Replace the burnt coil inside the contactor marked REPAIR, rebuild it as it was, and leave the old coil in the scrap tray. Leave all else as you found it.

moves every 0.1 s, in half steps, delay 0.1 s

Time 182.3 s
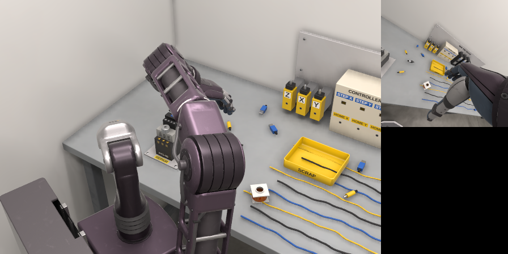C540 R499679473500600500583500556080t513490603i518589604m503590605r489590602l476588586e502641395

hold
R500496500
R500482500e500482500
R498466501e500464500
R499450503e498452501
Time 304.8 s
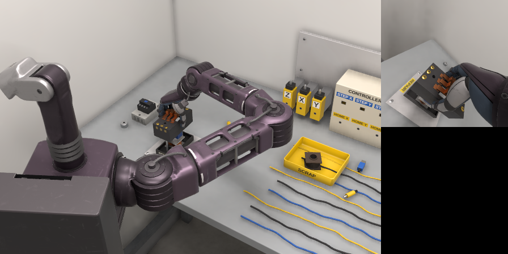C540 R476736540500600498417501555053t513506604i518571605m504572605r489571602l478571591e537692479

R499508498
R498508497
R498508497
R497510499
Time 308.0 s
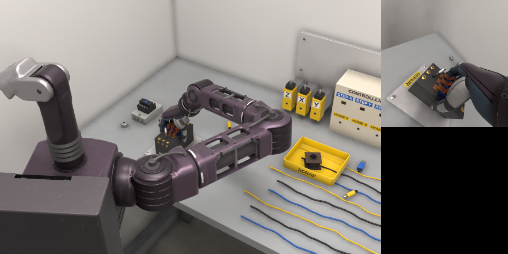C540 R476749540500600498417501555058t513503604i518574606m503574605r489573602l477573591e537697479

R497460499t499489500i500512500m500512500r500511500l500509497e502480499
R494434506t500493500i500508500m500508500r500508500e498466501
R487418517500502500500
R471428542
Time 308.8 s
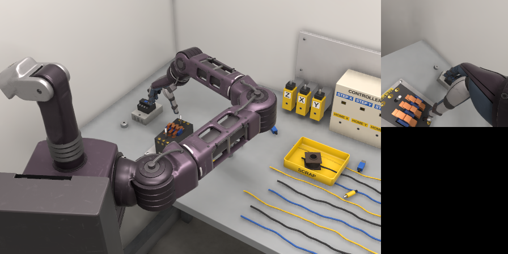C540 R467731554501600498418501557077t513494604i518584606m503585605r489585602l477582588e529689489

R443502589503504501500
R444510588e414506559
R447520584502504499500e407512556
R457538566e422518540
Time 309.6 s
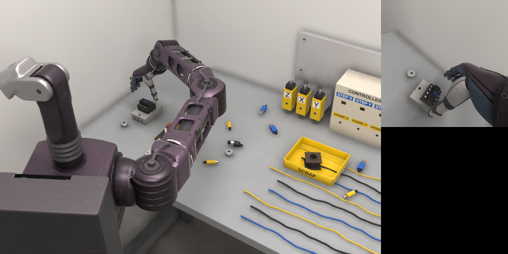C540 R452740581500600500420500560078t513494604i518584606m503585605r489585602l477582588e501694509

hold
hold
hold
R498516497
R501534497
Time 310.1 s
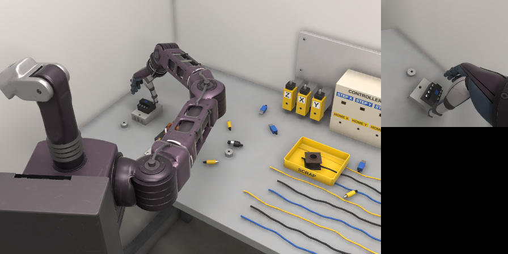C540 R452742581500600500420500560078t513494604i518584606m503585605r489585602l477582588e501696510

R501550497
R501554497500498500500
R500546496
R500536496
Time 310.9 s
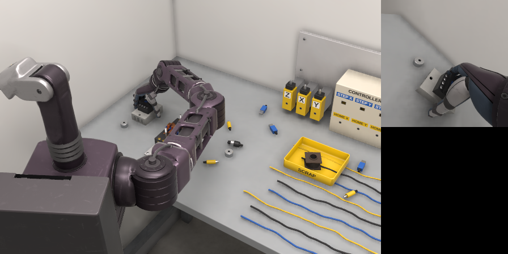C540 R453757581500600500419500559078t513494604i518584606m503585605r489585602l477582588e500705509

hold
R497500499
hold
R496490498
R498472497
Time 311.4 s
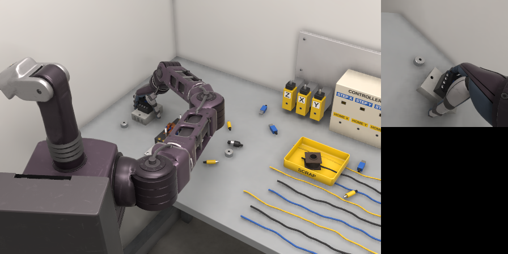C540 R452757581500600500419500559078t513494604i518584606m503585605r489585602l477582588e500705509

R499456498
R499444498
R499446498e504466502
R499456498
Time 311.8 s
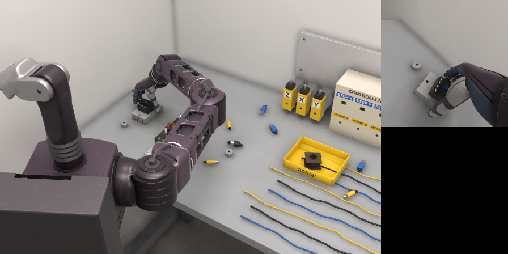C540 R452750581500600500419500559078t513494604i518584606m503585605r489585602l477582588e501701509

R499468498
R497476499
R497484499
hold
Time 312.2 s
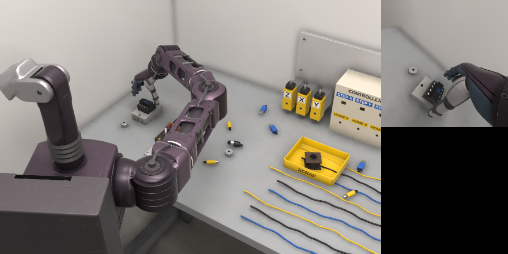C540 R453743581500600500419500559078t513494604i518584606m503585605r489585602l477582588e502697509

hold
hold
R499516498
R497534499
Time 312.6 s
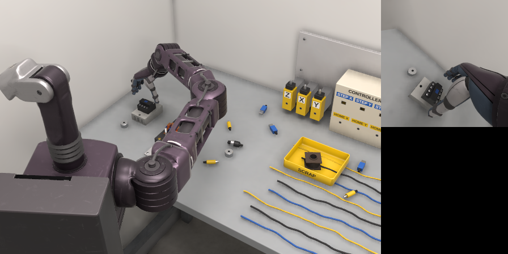C540 R453742581500600500419500559078t513494604i518584606m503585605r489585602l477582588e502697509

R496550500
R496554500
R496546500
R497534499
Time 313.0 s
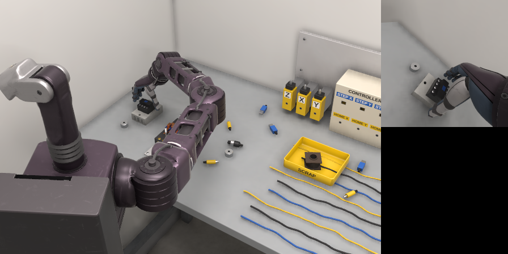C540 R452751581500600500419500559078t513494604i518584606m503585605r489585602l477582588e501701510

R497524499
R497520499
hold
hold
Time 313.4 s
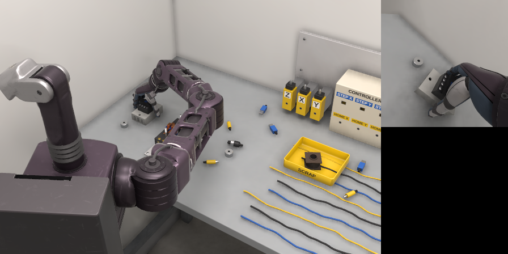C540 R452757581500600500419500559078t513494604i518584606m503585605r489585602l477582588e499705510

hold
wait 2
Rt500512500i500489500m500488500r500489500l500489503
hold
Rt500511500i500490500m500488500r500489500
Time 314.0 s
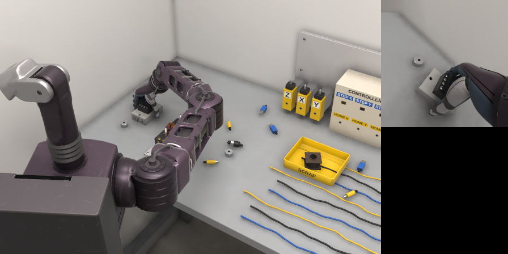C540 R452757582500600500419500559066t513500605i518578606m503579605r489579603l477577590e499705510

Rt500501500i500498500m500495500r500496500
Rt500496500i500496500m500499500r500495500
Rt500505500i500499500l500498500
Rt500514500i500496500m500497500r500496500
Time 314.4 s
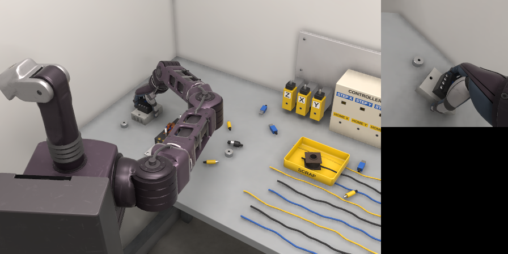C540 R452757582500600500419500559057t513502605i518572606m503572605r489571602l477571591e499705510

Rt501523498i500493499m500495499
R499492498i500491499
R499480498t500521497i500490499m500494499r501496499
R500454496l500498501e509468499
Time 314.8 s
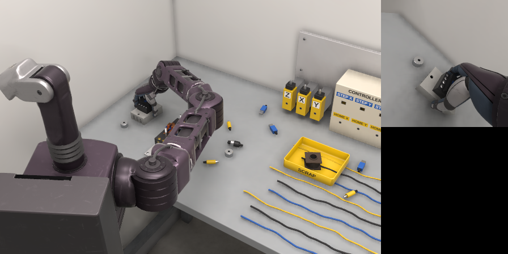C540 R452756582500600500419500559053t514506605i518572605m503572605r489571603l477570591e499705510

R500426493t499520498
R509410479
R517406462
R533414444500498500500
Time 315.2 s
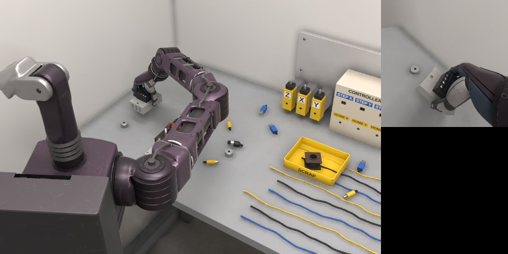C540 R454740578500600500420500559053t514506605i518572605m503572605r489571602l477570592e506695507

R541430430
R549448416e584464445
R552462410
R553476407498498501500t498521498r500496500l501500500
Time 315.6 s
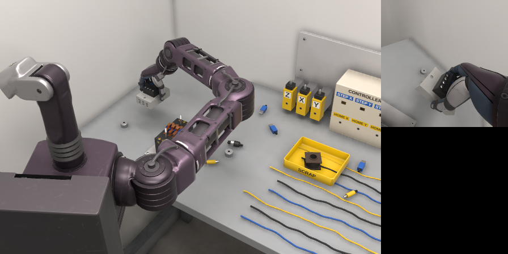C540 R462730565500600501419500559053t514506605i518572605m503572605r489571602l477570592e518689500

R554486406
R550494411
R545498421499498498500
R532504440
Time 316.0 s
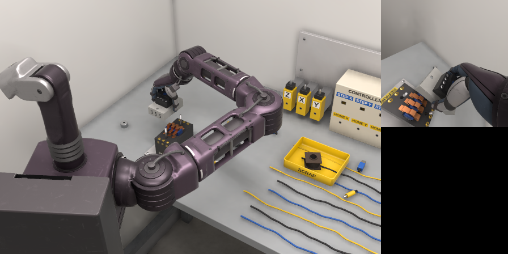C540 R473727545500600501418499558053t513506605i518572605m503572605r489571602l478570592e535688482

R519510461
R507512480
R502508492
R499502498498500501500
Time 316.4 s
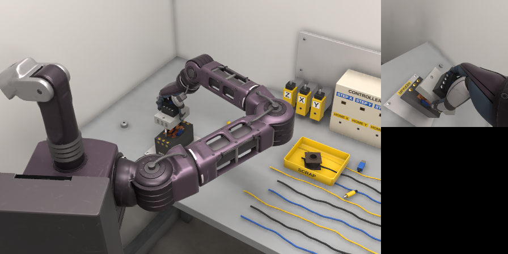C540 R476729540500600501418500557053t513506605i518572605m503572605r489571602l478570592e538689478

hold
hold
R499500498
R497504499501496497500
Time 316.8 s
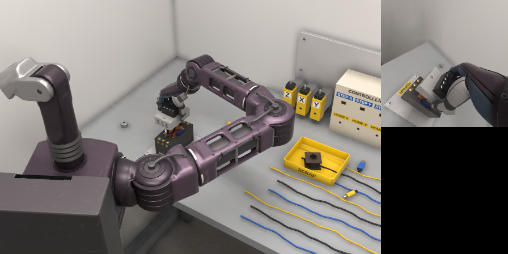C540 R476729540500600500418500557053t513506605i518572605m503572605r489571602l478570592e538689478

R498508501502492496500l499500500
R498510501
R498510501
R497510499
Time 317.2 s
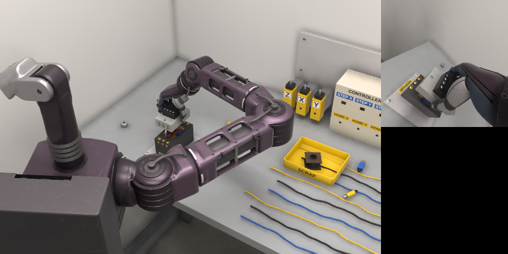C540 R476732541501600501416501554053t513506605i518572605m503572605r489571602l477571592e538690478

R497510499e500498500
R498510497
R498508497
R499510498
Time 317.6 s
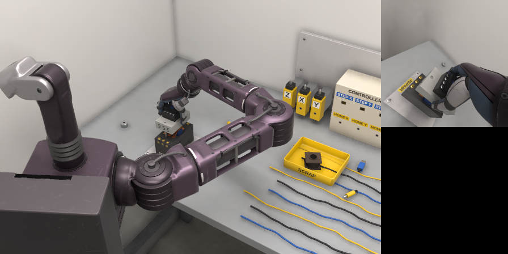C540 R476734540501600501416501554053t513506605i518572605m503572605r489571602l477571592e538690478

R497510499
R497510499
R497510499
R499510498
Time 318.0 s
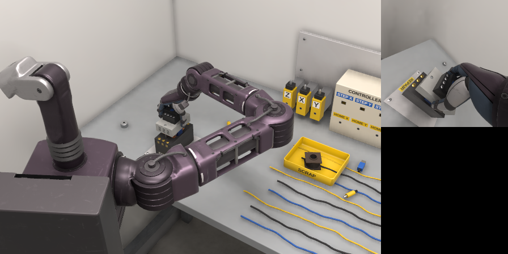C540 R476736541501600501416501555053t513506605i518572605m503572605r489571602l477571592e538691478

R499510498
R499510498
R497510499
R497510499
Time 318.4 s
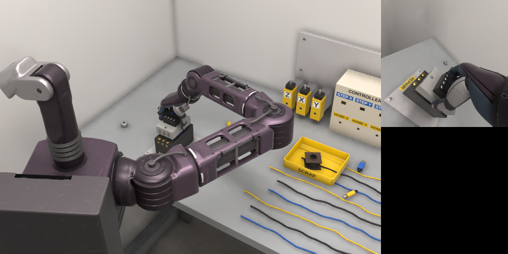C540 R476738541501600501416501555053t513506605i518572605m503572605r489571602l477571592e538692478

R497510499t498520498l501499500
R497508499
R498508497
hold
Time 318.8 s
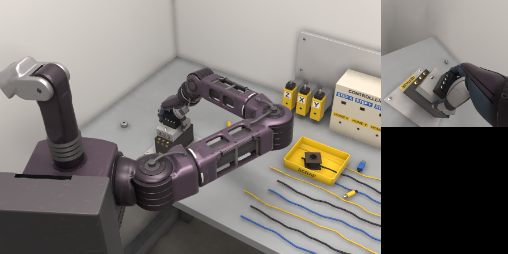C540 R476740541501600501416501555053t513506605i518572605m503572605r489571602l478571592e538693478

R499502498
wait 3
R497500499t500510500i500495500m500497500r500498500
R497498499t500499500i500499500m500499500r500499500l500499500
Rt500498500i500502500m500502500r500502500l500501500
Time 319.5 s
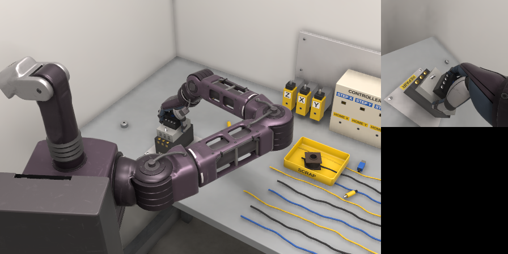C540 R476741541501600501416501555054t513505605i518572605m503572605r489571602l478571592e538693478

R497494499t500496500i500505500m500505500r500505500l500505500
R499478498t499493500i500510500m500510500r500511500l500509498
R499458498i500508500m500508500r500509500
R503430498t500497500i500504500l499506498
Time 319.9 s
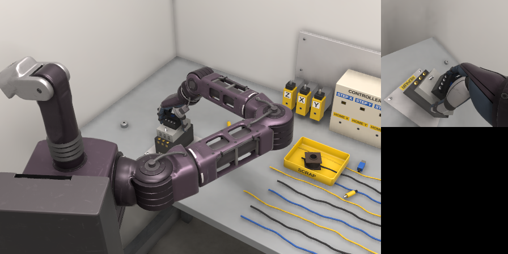C540 R476738541501600501416501555067t512499605i518579605m503579605r489579602l478577591e538693478

R513416495m500501500
R546430487e518476467
R579460480500502500500e529490446
R600490477e534504434
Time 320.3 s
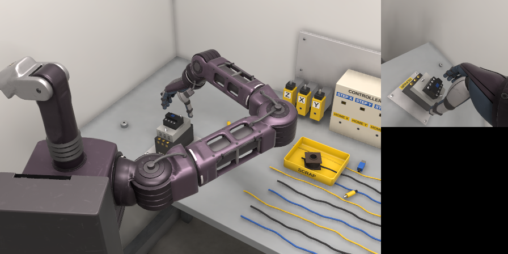C540 R484724538501600501416500555071t512497605i518581605m503581605r489582602l477581589e541688472

R604508477498502501500
R600526477r501500500
R594540478498502501500
R581558481
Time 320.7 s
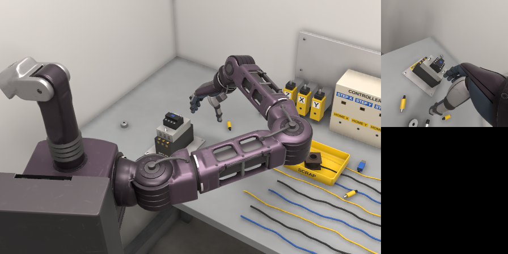C540 R505728534500600500417500556071t512497605i518581605m503581605r490582602l477581589e546691460

R567574484499502498500
R544580488499502498500
R524576493
R510558497500502500500
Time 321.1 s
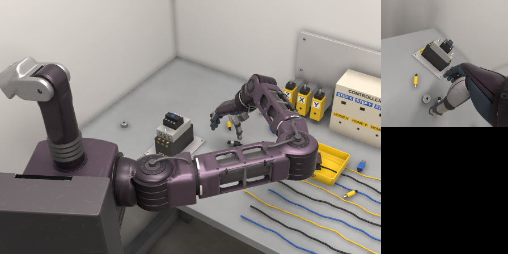C540 R515741531500600500418500557071t512497605i518581605m503581605r490582602l477581589e547695456

R503538498
R500520500
hold
R497500499
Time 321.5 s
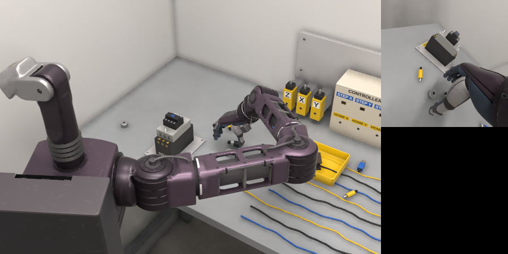C540 R516749531500600500418500557071t512497605i518581605m503581605r490582602l477581589e547697455

hold
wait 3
R497498502
hold
hold
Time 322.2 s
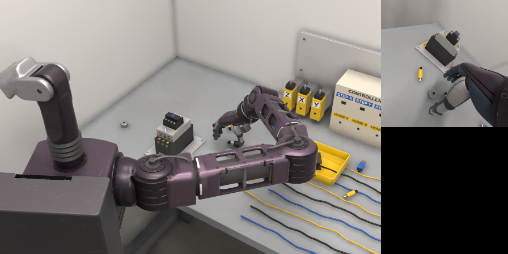C540 R516748531500600500418500557071t512497605i518581605m503581605r490582602l477581589e547697456

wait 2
Rt500499500i500501500r500498500
Rt500497500i501504500m501503500r500485498l501494502
Rt500494499i502506499m501506500r500461484l503473501
Rt500493499i502506499m502507500r501455463l506454484
Ri501504499m501506500r502470458l505460462
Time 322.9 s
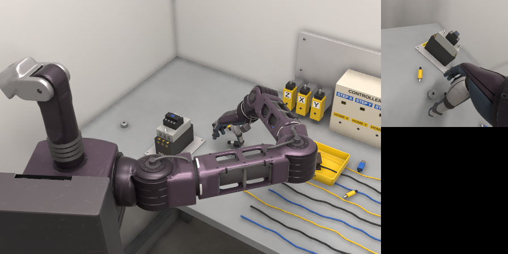C540 R516748531500600500418500557077t512494605i519585605m504584605r489564599l478572593e547697456

Rm501503500r502489470l503481461
Rl500498476
Rr500500496l500501494
Rl500500498
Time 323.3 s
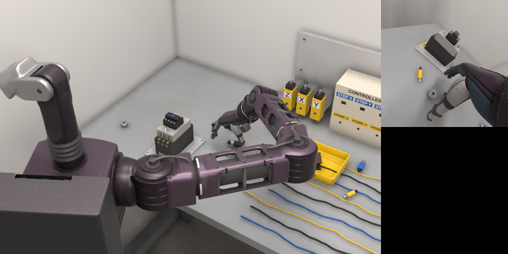C540 R516748531500600500418500557080t512490603i520589604m505589605r492533557l482533553e547697456

R499506498t500515501i500486501m500490500l500500498
R499524498t500516501i500485501m500488500
R499538498t500514501i500486501m500489500
R497542499t500510500i500490500m500488500
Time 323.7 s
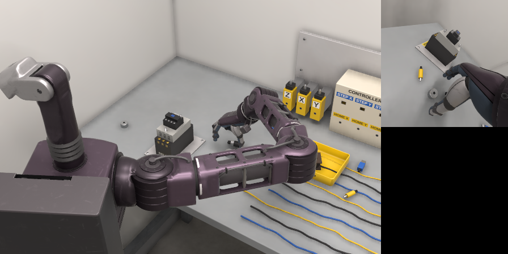C540 R516751531500600500418500557062t513503605i520576605m505580605r491534556l482533550e547698456

R497534499i500495500m500489500
R499528498t500505500i500496500m500495500
R499518498t500501500i500499500
Rt500506500i500497500m500499500r500500499l500500499
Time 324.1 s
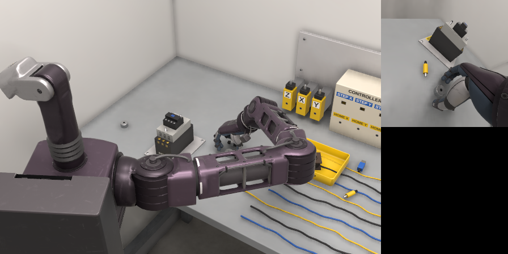C540 R516758531500600500418500557046t513510605i520569605m505569605r491534556l482533550e547700456

Rt500501500i500499500l501500500
R497500499t500506499i500496499m500495499r500500499l500500499
Rt500498500i500501500m500499500r500500501l500500501
Rt500503500i500496500m500496500
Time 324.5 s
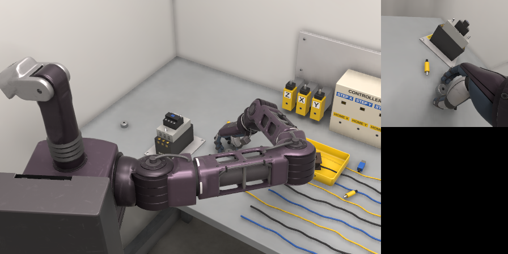C540 R516759531500600500418500557041t513513605i520567605m505568605r491534555l482533550e547700456

R497498499t500511500i500488500m500488500
Rt500511500i500488500
Rt500505500i500494500m500494500l500500499
Rt500505499i500498499m500498499r500500499
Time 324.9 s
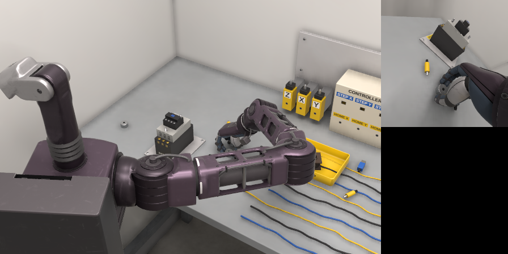C540 R516759531500600500418500557023t512522605i520557605m505558605r491534556l482533551e547700456

Rt501509498i500496499m500496499r500500497l501500498
Rt501513496i499493498m500494498l501500498
hold
Rt501511497m500494498r500500498l501500498
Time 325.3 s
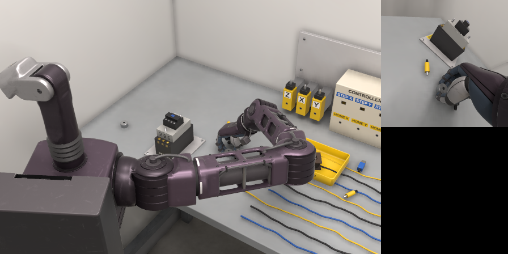C540 R516759531500600500418500557017t513525604i520555605m505556605r492534554l482533549e547700456

Ri499493498r500500498
Rr500500498l501500498
Rr500500498l500500498
R497494499
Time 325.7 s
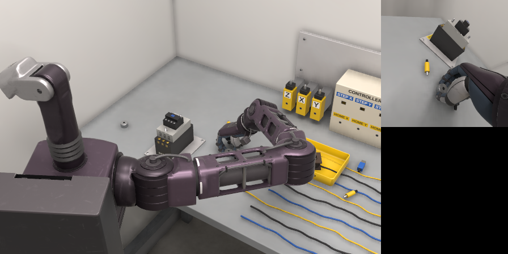C540 R516759531500600500418500557017t513525604i520554605m505555605r492533552l483533547e547700456

R497482499r500500498l500500498
R497462499e503486494
R499434498e504478491
R495414499500496500500i499494499r500501498l500501499e503476494
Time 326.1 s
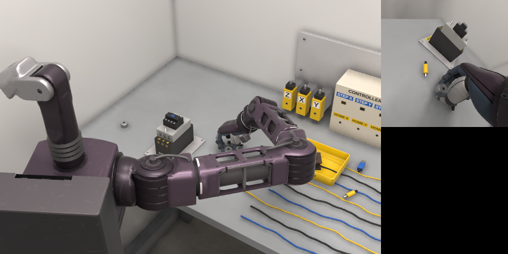C540 R516756531500600500418500557017t513525604i520554605m505555605r492533550l482533545e547699456

R486400499500490500500e499478503
R470402501500486500500e495476515
R450408501500484500500
R429422502500484500500
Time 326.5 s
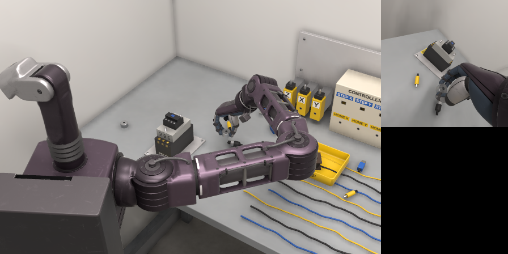C540 R512735531500600500414500552017t513525604i520554605m505555605r492534548l482534544e547693457

R410440501500484500500
R400456502500484500500
R394470501500482500500
R392484500498482501500e473482557
